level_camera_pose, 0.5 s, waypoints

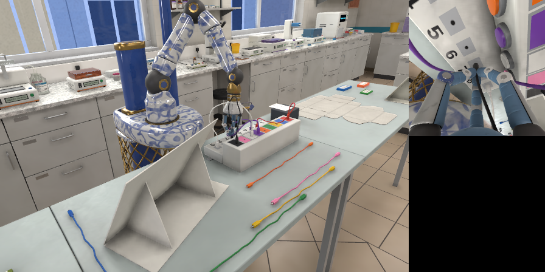R 104 506 1106, -7 99 -14, -22 -15 -96, 1, tips 0 -10 145, 7 4 146, -7 3 147. Base. Camera 593, -2 42 91, 100 4 0
R526627526493599486478485404001t500500500i500500500m500500500 B500500500

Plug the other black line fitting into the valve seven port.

R526630526493599486478485404014t500516491i476487482m526487480
